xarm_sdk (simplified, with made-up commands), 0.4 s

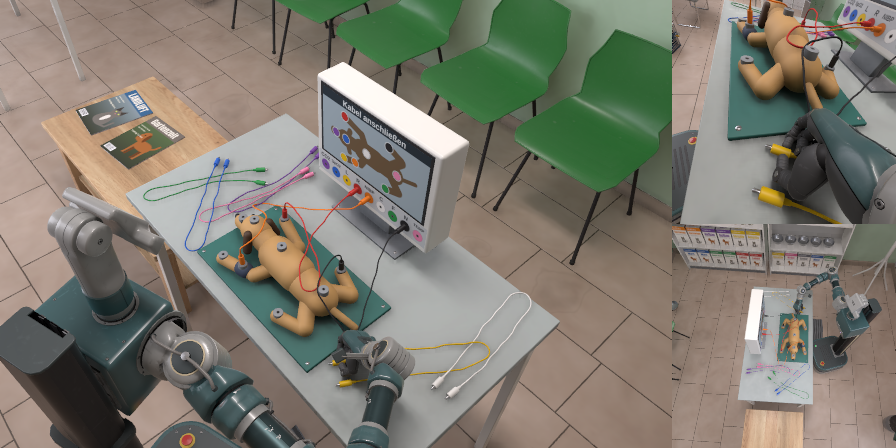R 325 -309 -3, -24 28 -93, 77 64 0, 1, tips 18 35 106, 18 57 108, 6 44 67, -10 41 60, -21 40 54. Base. Camera -258 -639 1209, 58 34 -74, 51 -86 0
arm.set_servo_cartesian([324.6, -309.4, -2.7, -179.7, -21.5, 129.6])
arm.set_gripper_position(7)
arm.move_thumb(17.8, 34.6, 106.2)
arm.move_index(18.5, 57.1, 107.6)
arm.move_middle(6.3, 43.5, 67.0)
arm.move_ring(-9.8, 40.6, 59.8)
arm.move_little(-21.3, 40.1, 53.8)
base.move(0.0, 0.0, 0.0)

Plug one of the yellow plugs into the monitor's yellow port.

arm.set_servo_cartesian([325.9, -309.5, 9.8, -179.7, -21.6, 129.5])
arm.set_gripper_position(0)
arm.move_thumb(19.4, 49.5, 98.4)
arm.move_index(21.4, 43.9, 99.3)
arm.move_middle(6.3, 43.5, 63.5)
arm.move_ring(-9.8, 41.7, 57.2)
arm.move_little(-21.1, 40.6, 52.2)
